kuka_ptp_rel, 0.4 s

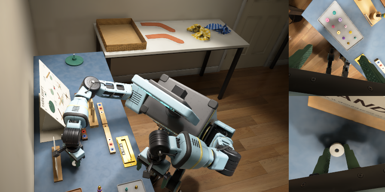R joints -26 143 60 81 113 -81 41, 616 -268 26, -1 0 -100, -7 -100 0, 33. L joints 164 19 -95 67 120 -110 51, 557 131 265, 0 0 -100, 0 -100 0, 110. Torso joints 227. Base. Camera 1061 353 1147, -64 -40 -65, -60 79 12

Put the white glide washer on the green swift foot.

R: PTP_REL {A1 8.17, A2 -6.59, A3 0.44, A4 7.28, A5 1.38, A6 -5.83, A7 -2.71}
R: GRIP(0.4)
L: PTP_REL {A1 -0.02, A2 -0.10, A3 -0.02, A4 -0.12, A5 -0.01, A6 -0.01, A7 -0.03}
